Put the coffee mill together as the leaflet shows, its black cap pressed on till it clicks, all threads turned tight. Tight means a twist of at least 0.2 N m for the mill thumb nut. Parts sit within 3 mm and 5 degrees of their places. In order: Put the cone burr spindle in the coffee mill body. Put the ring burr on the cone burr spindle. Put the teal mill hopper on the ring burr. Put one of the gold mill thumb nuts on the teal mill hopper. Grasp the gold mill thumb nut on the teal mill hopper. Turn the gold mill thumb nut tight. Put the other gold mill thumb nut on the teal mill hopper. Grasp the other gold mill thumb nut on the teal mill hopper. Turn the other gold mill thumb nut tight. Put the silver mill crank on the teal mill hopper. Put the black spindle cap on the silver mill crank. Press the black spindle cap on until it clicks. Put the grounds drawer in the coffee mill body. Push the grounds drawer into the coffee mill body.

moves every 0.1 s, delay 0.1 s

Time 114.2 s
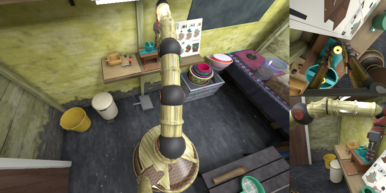C558 R531642469500600500573500431024e531581364

R499497498500551501500
R499497498500551500500
R499497498500548500510
R499497498500531501506
R499497498501509501500
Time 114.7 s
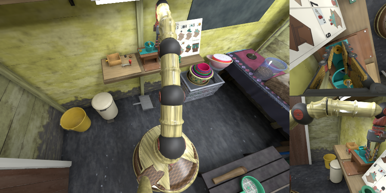C558 R531642469501600500486500401023e530581364

R499497498501481500500
R499497498500459500500
R499498498500450500500
R501500498500449500500
R501498498501449499500
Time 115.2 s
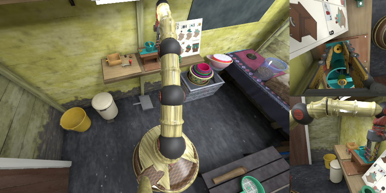C558 R531642469500600500526500403029e531581364

R500498497501448499500
R499497497500448500500
R500499498500452500487
R500500498500469500500
R500498498501492500500
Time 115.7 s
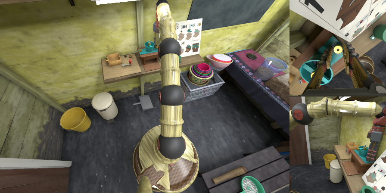C558 R531642469500600500594500465029e531581364

R499497497501519500500
R500497497500540500500
R500498498500550500500
R500498498500552501500
R500498498500552501500
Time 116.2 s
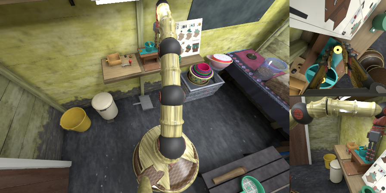C558 R531642469500600500573500432024e531580364

R499498498500551500490
R499498498500551500500
R499498498500548501510
R499498498500531501506
R499498498500509500500
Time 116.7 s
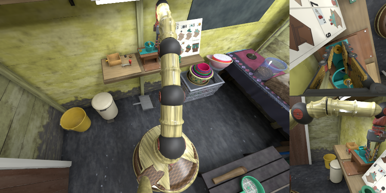C558 R531642469500600500486500401023e531580364

R499498498500481500500
R499498498500459500500
R501499498500450500500
R501498497500449500500
R500498497501449500500
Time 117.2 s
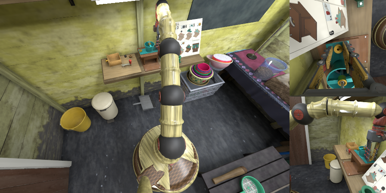C558 R531642469500600500516500401030e531581364

R499497498501448500500
R500498498501448499500
R500499498500452499486
R500498497500470500500
R500498498500492500500
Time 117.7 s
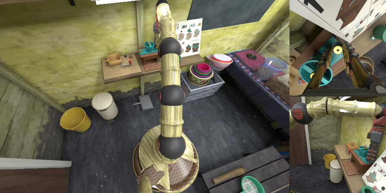C558 R531642469500600500594500465030e531580364

R500498498500519500500
R499498497500540500500
R499498497500549501500
R499498497500551501500
R499498497500552500500
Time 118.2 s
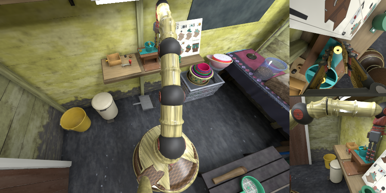C558 R531642469500600500573500432024e531580364

R499498498500552500500
R499498498500551501500
R499498498500548501510
R499498498500531501506
R498498498500509501500
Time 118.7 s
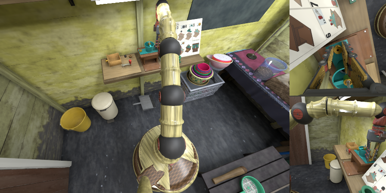C558 R531642469501600500486500401024e530580364

R498498498500481500500
R499498498500459500500
R500499498501450500500
R501498498501448500500
R500497497500448499500
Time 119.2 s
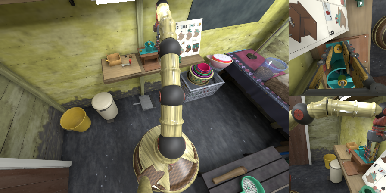C558 R531642469500600500526500403030e531580364

R500499498500449499500
R500499498500449500500
R500498498501452500486
R500497497501469500500
R499497497500491500500
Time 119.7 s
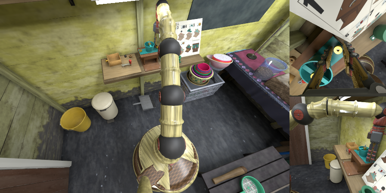C558 R531642469500600500590500457030e531580364

R500499498500519500500
R500500498500541500500
R500498498500550501500
R499498498500551501500
R499498498500551500500
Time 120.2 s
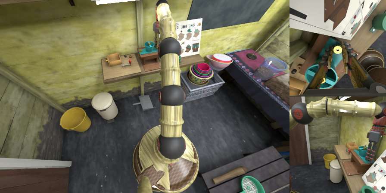C558 R531642469500600500573500431024e531580364

R499498498500552500500
R499498498500552501490
R499498498500548501510
R499498498500530500506
R499498498500508500500
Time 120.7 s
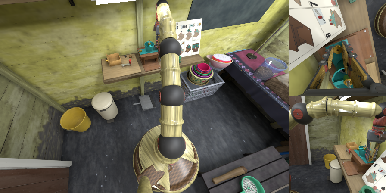C558 R531642469500600500486500401023e531580364

R499498498500481500500
R499498498500460500500
R500498498500450500500
R500498498501448500500
R500498497501449500500
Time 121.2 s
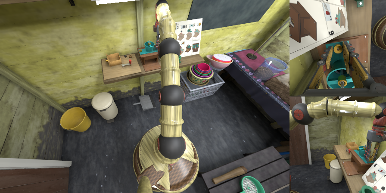C558 R531642469500600500526500403030e531581364

R500497497500449500500
R500498498500448500500
R500499498501452500487
R500498498501469500500
R500497497500488499500
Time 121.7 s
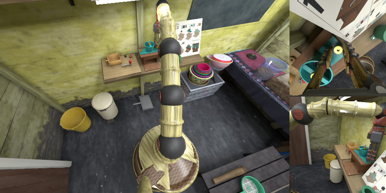C558 R531642469500600500594500465030e531580363

R500499498
R499499498500500500500
hold
hold
R500499498500500500490
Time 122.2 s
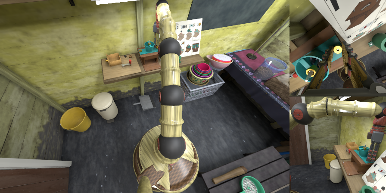C558 R531642469500600500597500475024e531581364

hold
hold
R500499498501522500500
R500499498500543500500
R499499498500551501500
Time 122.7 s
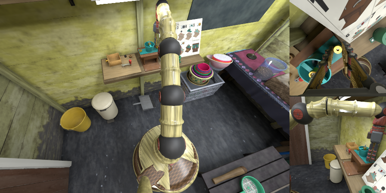C558 R531642469500600500589500455023e531580364

R499499498500551501500
R499499498500551501500
R499499498500551501500
R499499498500552501500
R499499498500548500510
